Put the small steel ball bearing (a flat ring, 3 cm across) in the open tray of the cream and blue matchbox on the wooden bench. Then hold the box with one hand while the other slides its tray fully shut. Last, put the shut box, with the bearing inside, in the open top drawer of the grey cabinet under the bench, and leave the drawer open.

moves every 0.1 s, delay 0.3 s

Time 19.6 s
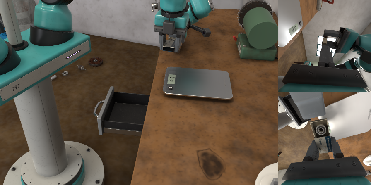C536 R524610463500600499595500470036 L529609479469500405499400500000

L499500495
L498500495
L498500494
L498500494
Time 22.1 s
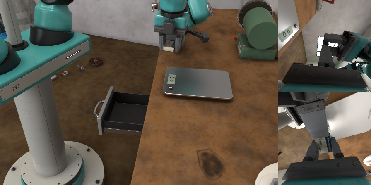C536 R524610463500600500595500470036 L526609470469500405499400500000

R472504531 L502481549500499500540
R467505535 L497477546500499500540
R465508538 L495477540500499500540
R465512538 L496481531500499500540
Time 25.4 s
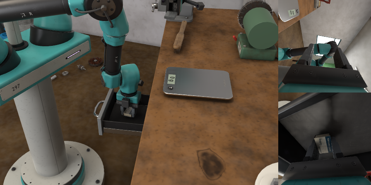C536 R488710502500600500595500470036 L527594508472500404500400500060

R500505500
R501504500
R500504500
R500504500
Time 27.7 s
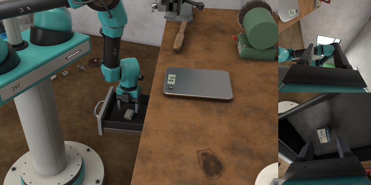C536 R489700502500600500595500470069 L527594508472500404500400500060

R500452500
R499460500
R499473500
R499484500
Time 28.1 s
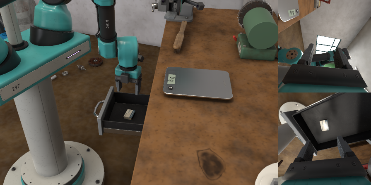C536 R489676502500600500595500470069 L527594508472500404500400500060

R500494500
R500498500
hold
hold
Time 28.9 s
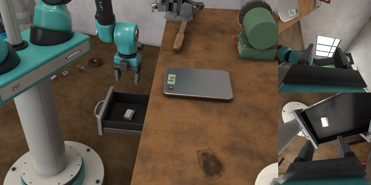C536 R488665502500600500595500470069 L527594508472500404500400500060

hold
hold
hold
hold
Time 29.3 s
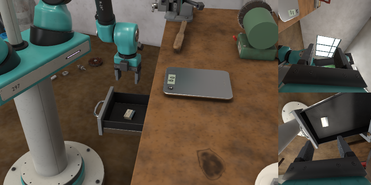C536 R488665502500600500595500470069 L527594508472500404500400500060

done
